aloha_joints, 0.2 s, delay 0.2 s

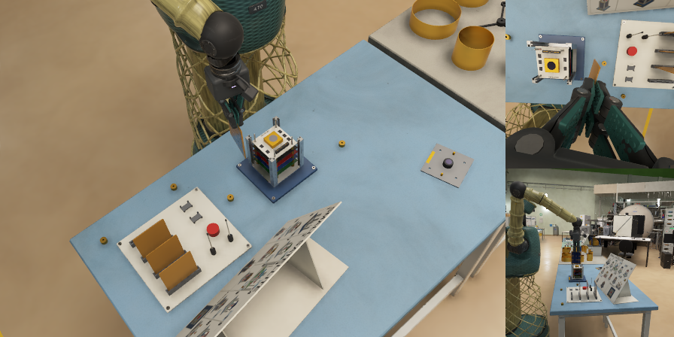R joints 165 29 13 116 -37 -61 31, 618 -292 1172, 0 -1 -100, -6 -100 1, 2. Torso joints 634. Base. Camera 1339 -562 2056, -53 22 -82, 49 87 -8
[2.877, 0.502, 0.235, 2.017, -0.645, -1.060, 0.536, 0.01, 0.634, 0.000, 0.000, 0.000]

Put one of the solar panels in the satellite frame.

[2.799, 0.495, 0.342, 2.023, -0.668, -1.031, 0.406, 0.00, 0.635, 0.000, 0.000, 0.000]
